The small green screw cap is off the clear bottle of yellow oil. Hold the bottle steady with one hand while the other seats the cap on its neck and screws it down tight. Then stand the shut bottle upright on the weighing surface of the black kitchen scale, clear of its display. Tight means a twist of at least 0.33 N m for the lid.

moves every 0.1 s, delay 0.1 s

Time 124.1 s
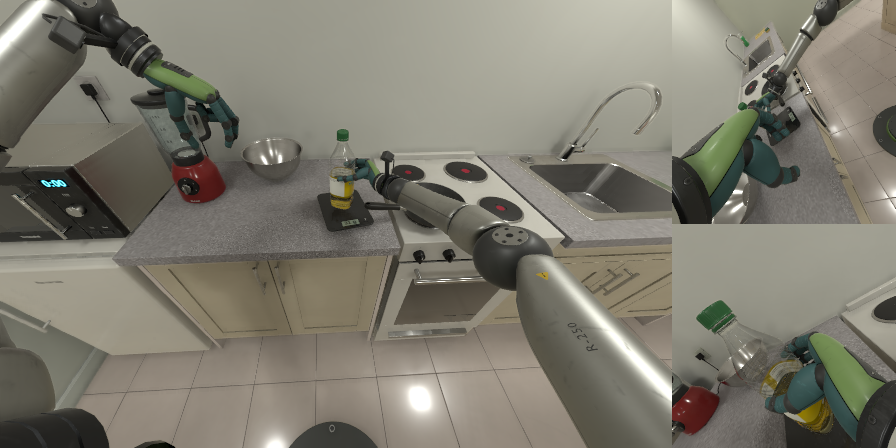C543 R508595420409527530529491595066t515504625i521584626m504584626r487582622l473582609e567564304 L439544363499600499402499482051t515486625i523421626m506421625r490460566l478461559e381537298

R500500500t499516499i500491499
Rt500507500i500496500m500498500r500499500
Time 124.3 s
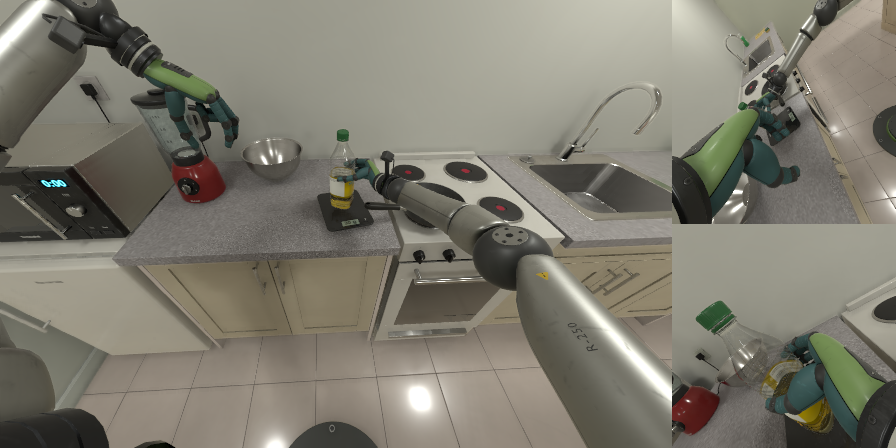C543 R508595420409527530529491595066t515503624i521584626m504584626r487582622l473582609e567564304 L439544363499600499402499482051t515486625i523421626m506421625r490460566l478461559e381537298

Rt501500500i500501500m500501500r500501500
Rt500499500i500501500l500501500
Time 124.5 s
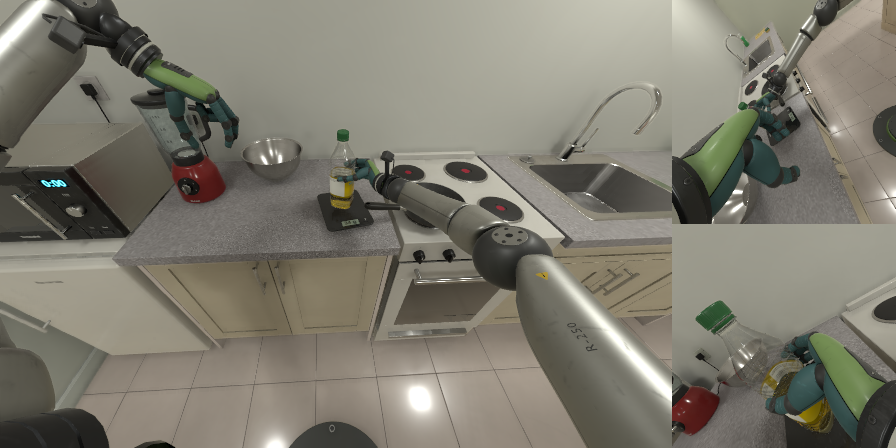C543 R508595420409527530529491595066t514503624i521584625m504584626r487582622l473582609e567564304 L439544363499600499402499482051t515486625i523421626m506421625r490460566l478461559e381537298

Rt500499500i500502500m500502500r500502500l500503500
Rt500499500i500502500m500502500r500502500l500504500
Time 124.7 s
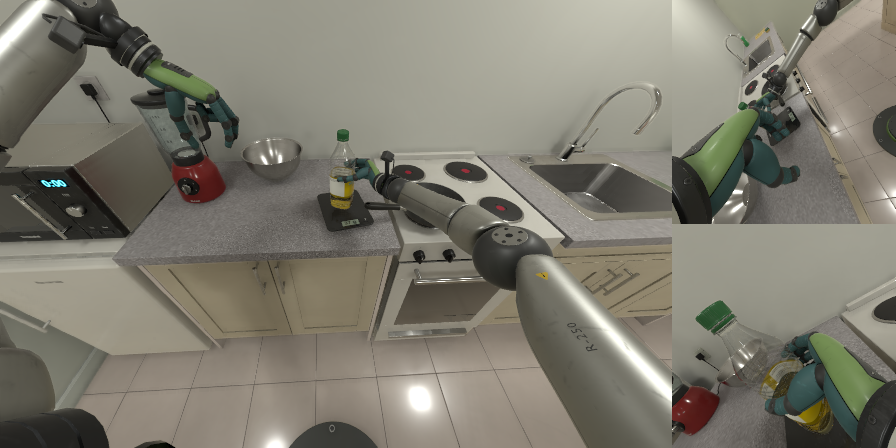C543 R508595420409527530529490595070t515501624i521586625m504585626r487583622l473582609e567564304 L439544363499600499402499482051t515486625i523421626m506421625r490460566l478461559e381537298

Rt500497500i500504500m500505500r500505500l500505500
Rt500491500i500512500m500514499r500516499l500510498
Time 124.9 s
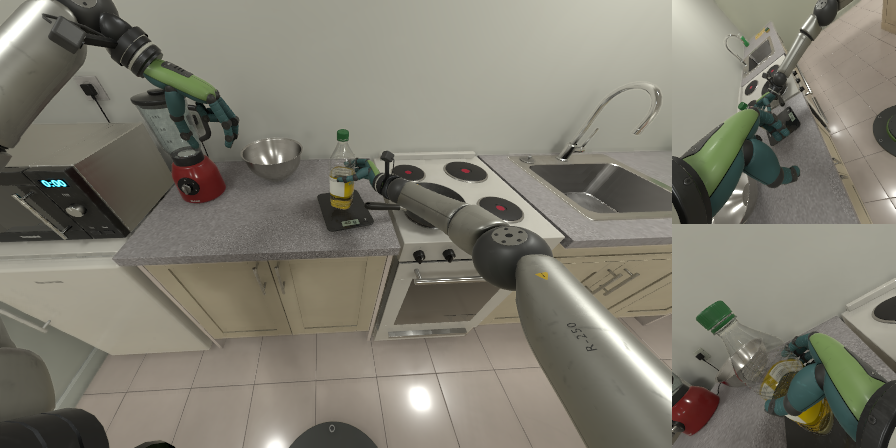C543 R508595420409527530529490595072t515500624i521588625m504587626r487585622l472584609e567564304 L439544363499600499402499482051t515486625i523421626m506421625r490460566l478461559e381537299

Rt500487499i500519498m500519499r500519499l500515495
Rt500491499i501518496r500513500l500513495
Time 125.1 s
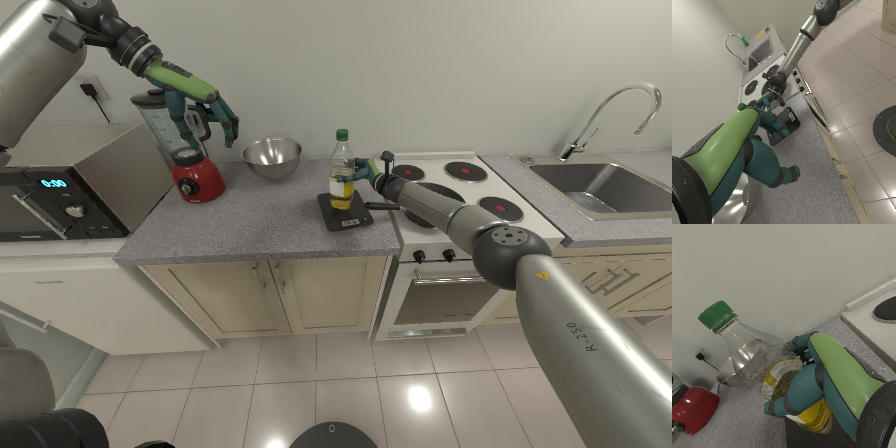C543 R508595420409527530529491595081t515496624i521593626m504592626r487591622l472589609e567564304 L439544363499600499402499482051t515486625i523421626m506421625r490460566l478461559e381537299

Ri500507498m500507500r500507500l500510495
Ri500499500r500504500
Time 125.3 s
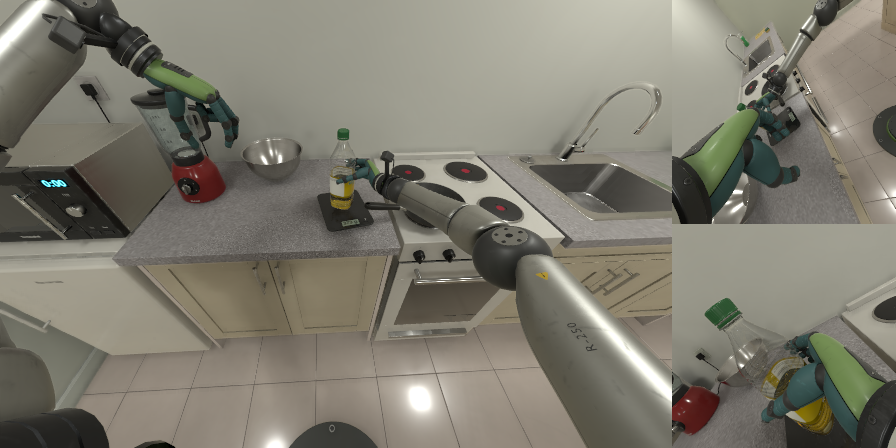C543 R508595420409527530529491595096t515488623i521608623m504605625r487603621l472600605e567564304 L439544363499600499402499482051t515486625i523421626m506421625r490460566l478461559e381537299

R501500500i500499500
R507498497
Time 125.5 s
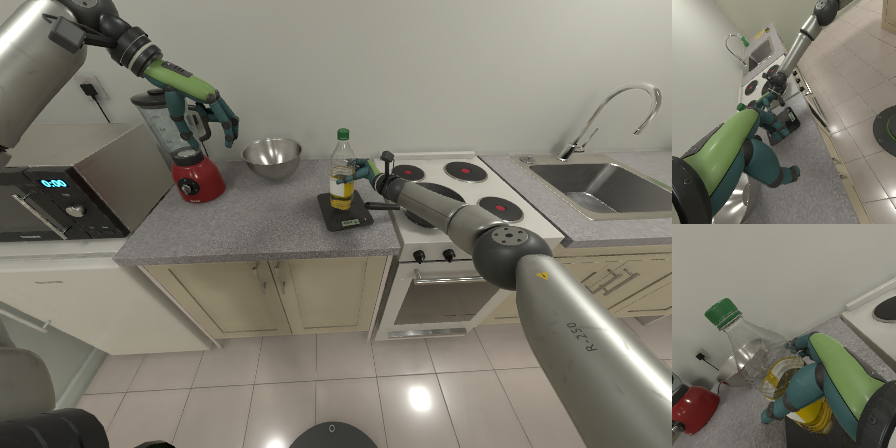C543 R508595420409527530529491595096t515488623i521606624m503607625r487605622l472603603e567564304 L439544363499600499402499482051t515486625i523421626m506421625r490460566l478461559e381537299

R515496494
R526492491
